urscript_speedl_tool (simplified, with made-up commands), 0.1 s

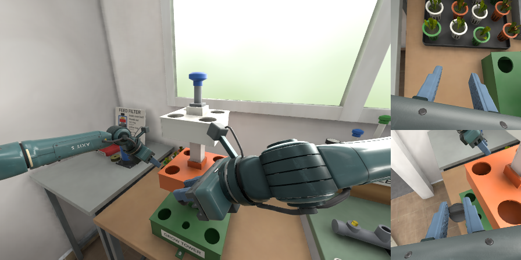R -23 222 234, -67 58 47, 57 -1 82, 25. L -183 345 522, 37 81 45, 78 0 -63, 46. Base. Head 0 20. Camera 502, 0 34 94, 100 0 0

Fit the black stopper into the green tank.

right: speedl(in_tool([-0.062, 0.008, 0.130, -0.59, 0.00, 0.40]), a=5)
right: rq_move(254)
left: speedl(in_tool([0.000, 0.000, 0.000, 0.00, 0.00, 0.00]), a=5)
left: rq_move(149)
set_base([0.000, 0.000, 0.00])
set_head([0.00, 0.00])
